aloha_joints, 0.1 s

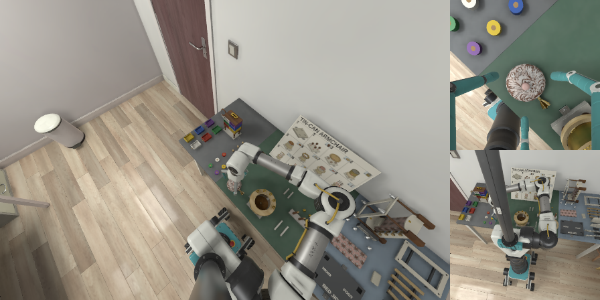R joints 105 -5 -99 100 -83 79 -5, 320 195 856, 0 0 -100, 31 -95 0, 104, tips 0 -59 200, 50 29 200, -50 29 199. Torso joints 269. Base. Camera 114 45 1773, 30 33 -89, 74 -68 0
[1.841, -0.085, -1.729, 1.740, -1.442, 1.377, -0.090, 0.59, 0.000, -0.059, 0.200, 0.050, 0.029, 0.200, -0.050, 0.029, 0.199, 0.269, 0.000, 0.000, 0.000]

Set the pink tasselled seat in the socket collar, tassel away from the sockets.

[1.840, -0.085, -1.729, 1.739, -1.442, 1.378, -0.096, 0.59, 0.000, -0.059, 0.200, 0.050, 0.029, 0.200, -0.051, 0.029, 0.199, 0.269, 0.000, 0.000, 0.000]
